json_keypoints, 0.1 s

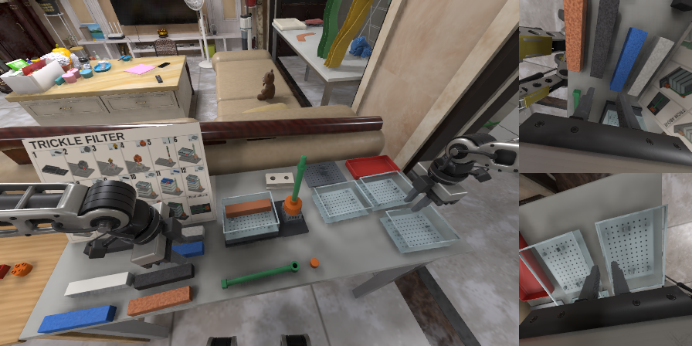R 423 -462 836, 0 0 -100, -99 -12 0, 22. L 297 178 860, 4 -21 -98, 98 19 0, 39. Base. Camera 119 -2 1314, 67 -2 -74, -3 -100 0
{"right": {"points": [423.5, -462.0, 956.4, 443.8, -459.5, 836.3, 402.4, -464.3, 836.4]}, "left": {"points": [291.5, 203.4, 976.7, 325.6, 183.7, 859.7, 268.0, 172.7, 859.4]}, "base": [0.0, 0.0, 0.000]}

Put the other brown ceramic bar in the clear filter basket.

{"right": {"points": [423.4, -461.8, 956.5, 443.7, -459.4, 836.5, 402.4, -464.3, 836.6]}, "left": {"points": [250.5, 250.4, 968.5, 285.5, 222.6, 853.3, 227.8, 211.6, 853.4]}}
